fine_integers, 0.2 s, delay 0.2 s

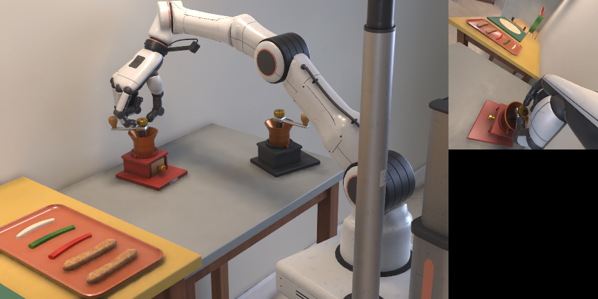R 723 187 146, 0 0 -100, -10 100 0, 17, tips 25 39 154, 24 94 156, 9 61 105, -14 58 93, -30 56 85. Camera -890 1081 866, 74 -53 -40, -59 -80 -3
72273,18744,14576,-1517,31365,-73,1717,2461,3919,15447,2438,9399,15609,920,6133,10482,-1404,5760,9335,-3037,5562,8474

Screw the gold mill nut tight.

72253,18754,14543,-1316,31403,-113,1015,2461,4419,15447,2438,8999,15609,919,6184,10419,-1415,5777,9248,-3023,5608,8437
